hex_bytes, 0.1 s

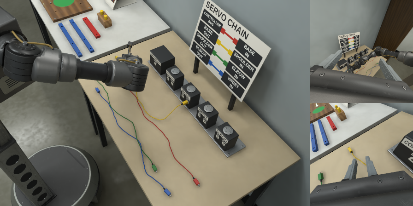R -146 1113 1177, -10 64 76, 99 0 13, 26. L -399 546 1112, 91 29 -29, -32 5 -95, 110. Camera 1199, 0 78 62, 100 0 0

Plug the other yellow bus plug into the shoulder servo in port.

86F78C8EB8AC80176EC3C800800800800800800000
